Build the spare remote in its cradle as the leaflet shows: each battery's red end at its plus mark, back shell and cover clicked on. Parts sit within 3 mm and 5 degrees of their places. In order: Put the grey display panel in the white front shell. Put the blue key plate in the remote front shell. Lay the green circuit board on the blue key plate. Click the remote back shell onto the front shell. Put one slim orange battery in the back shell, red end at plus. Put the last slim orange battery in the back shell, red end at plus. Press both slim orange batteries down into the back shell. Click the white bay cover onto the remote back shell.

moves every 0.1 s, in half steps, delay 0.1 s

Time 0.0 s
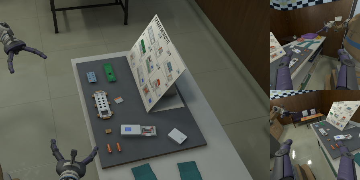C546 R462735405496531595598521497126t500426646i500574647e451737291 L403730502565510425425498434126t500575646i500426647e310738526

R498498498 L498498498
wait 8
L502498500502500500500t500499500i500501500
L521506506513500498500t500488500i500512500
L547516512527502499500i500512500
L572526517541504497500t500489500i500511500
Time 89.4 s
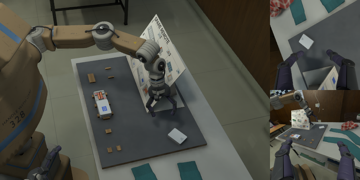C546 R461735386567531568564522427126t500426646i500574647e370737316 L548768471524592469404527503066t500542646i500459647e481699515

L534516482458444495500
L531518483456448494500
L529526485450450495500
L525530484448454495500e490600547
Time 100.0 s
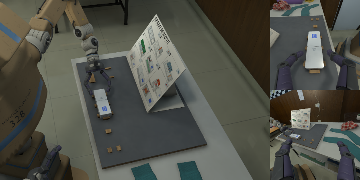C546 R461735386567531568564521427126t500426646i500574647e370737316 L474780516523558422404500471068t500543646i500458646e430691588

L469412490i500500501e464414465
L471438491
L479458494
L489476496
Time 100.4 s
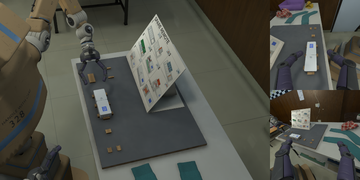C546 R461735386567531568564521427126t500426646i500574647e370737316 L469762514524558422404500471069t500543646i500457647e423673581

hold
hold
hold
hold
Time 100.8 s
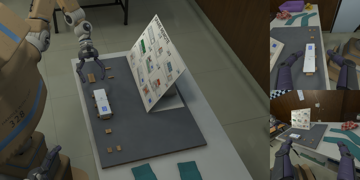C546 R461735386567531568564521427126t500426646i500574647e370737316 L468759513523558422404499471068t500543646i500458647e421670580

hold
hold
L498498502
hold
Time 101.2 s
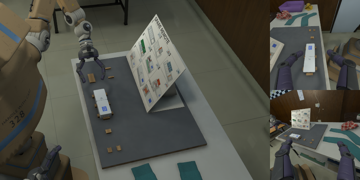C546 R461735386567531568564521427126t500426646i500574647e370737316 L468759513523557421404499471068t500543646i500458647e421671580

hold
hold
hold
hold
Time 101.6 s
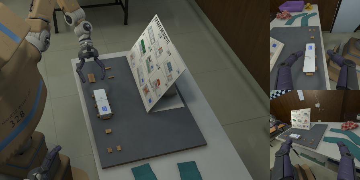C546 R461735386567531568564521427126t500426646i500574647e370737316 L468760513523557421404499471068t500543646i500458647e421671580

done
